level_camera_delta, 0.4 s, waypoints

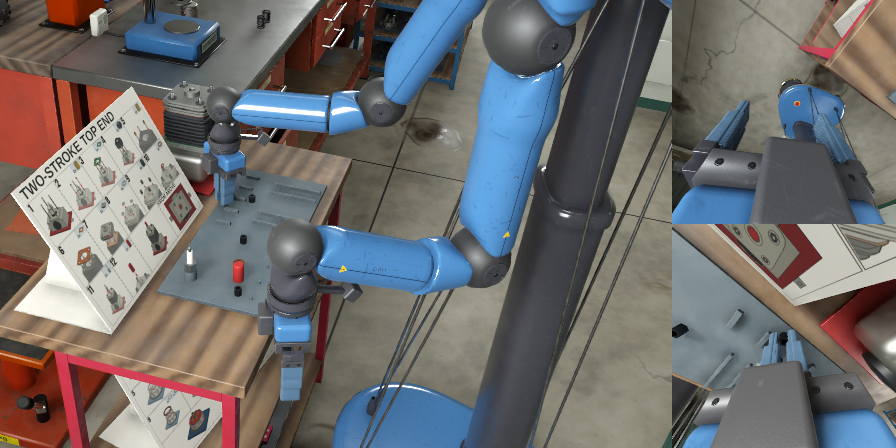R -167 945 1398, 0 100 0, -62 0 78, 13. L -3 835 799, 0 100 0, -13 0 99, 94. Base. Camera 1775, 5 58 81, 100 -8 0

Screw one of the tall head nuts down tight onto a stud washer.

R500492500500498500487 L500500500 B500500500
